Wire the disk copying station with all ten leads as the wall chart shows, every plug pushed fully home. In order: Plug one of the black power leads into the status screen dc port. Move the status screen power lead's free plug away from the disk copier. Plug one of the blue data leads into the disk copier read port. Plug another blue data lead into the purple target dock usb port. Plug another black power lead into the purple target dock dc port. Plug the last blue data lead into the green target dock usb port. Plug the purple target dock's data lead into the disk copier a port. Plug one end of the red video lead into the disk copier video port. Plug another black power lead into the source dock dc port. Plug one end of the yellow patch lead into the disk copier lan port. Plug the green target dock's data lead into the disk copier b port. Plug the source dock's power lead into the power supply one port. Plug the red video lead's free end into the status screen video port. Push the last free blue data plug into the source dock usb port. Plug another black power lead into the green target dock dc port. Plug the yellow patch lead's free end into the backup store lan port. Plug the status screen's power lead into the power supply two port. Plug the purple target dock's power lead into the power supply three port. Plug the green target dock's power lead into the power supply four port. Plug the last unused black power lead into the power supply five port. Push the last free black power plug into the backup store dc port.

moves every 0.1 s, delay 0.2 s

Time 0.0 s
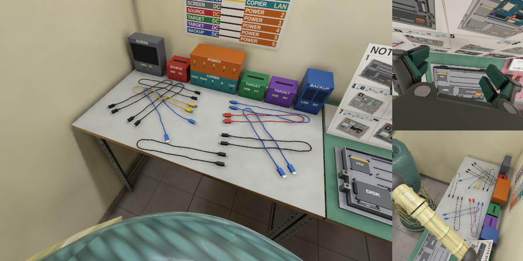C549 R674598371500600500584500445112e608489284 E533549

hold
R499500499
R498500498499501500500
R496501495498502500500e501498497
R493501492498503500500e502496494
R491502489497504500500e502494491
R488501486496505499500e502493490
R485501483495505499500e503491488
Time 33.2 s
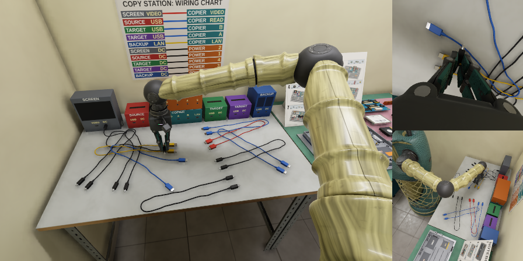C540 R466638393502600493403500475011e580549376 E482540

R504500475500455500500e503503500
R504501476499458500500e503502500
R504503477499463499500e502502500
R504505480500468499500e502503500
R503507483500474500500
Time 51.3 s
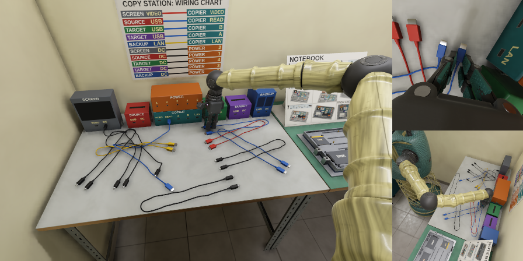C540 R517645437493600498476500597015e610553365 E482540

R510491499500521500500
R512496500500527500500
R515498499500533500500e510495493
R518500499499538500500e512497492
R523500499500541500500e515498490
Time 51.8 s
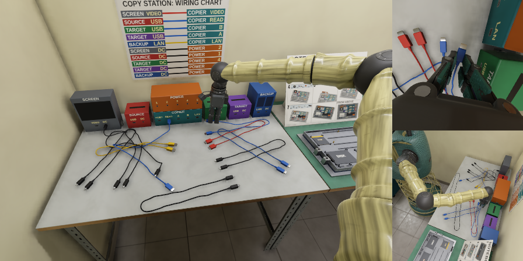C540 R521637437493600501509500600015e615549361 E482540

R528500499500543499500e517497488
R530499498500542500500e518497487
R532499498500539500500e519498486
R531502498499535500500e518500487
R530504498499530500500e515501489
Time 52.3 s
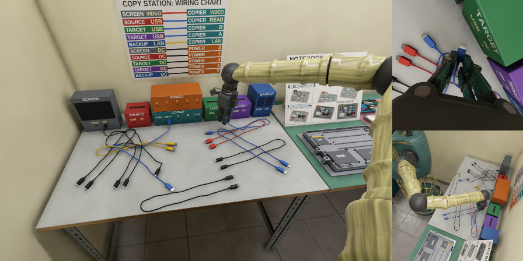C540 R534637437495600505574500567015e623547355 E482540

R527506499500524499500e514503490
R524507498500518499500
R518505499500512500500
R512503499500507500500
R507502499500504499500
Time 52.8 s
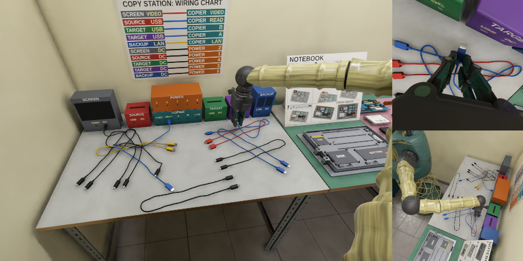C540 R550640436498600506598500522015e632548349 E482540

hold
hold
hold
R499499504500500500490
R498499508
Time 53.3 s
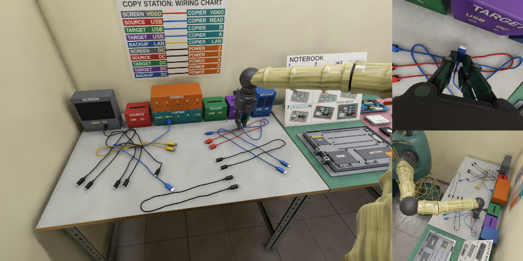C540 R554641435499600506599500514015e634549348 E482540

R497499514
R497499518501501500500
R498499517
R498499514
R498499511
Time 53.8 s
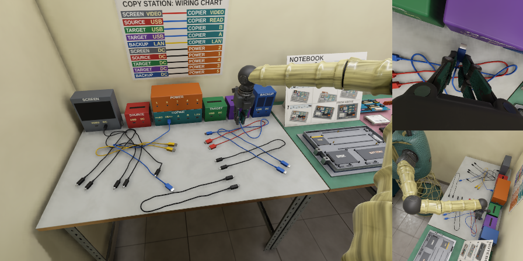C540 R553641442499600506599500513015e630548351 E482540

R498499508e496504504
R499500506501500500500
R498500506
hold
hold
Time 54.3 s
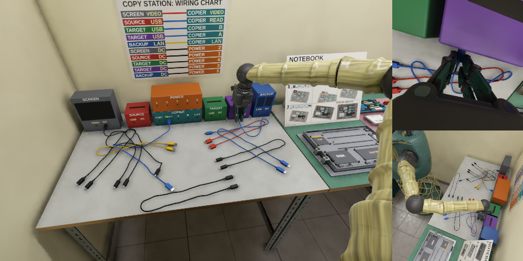C540 R552641447499600507599500514015e626549354 E482540

hold
hold
R499500503
R499500504
R498500506
R499500507502500500500
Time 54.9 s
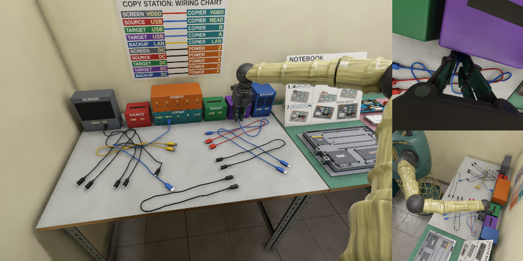C540 R552641447499600507599500513014e626549354 E482540

R499500507
R498500508
hold
hold
R498500506
R499499504501500500500
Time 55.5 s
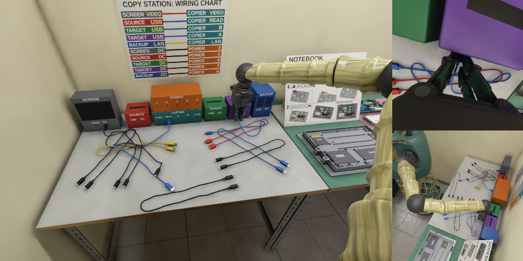C540 R552641448499600506599500514014e625549355 E482540

R499499502
R499499500500500500513
hold
R500499500
hold
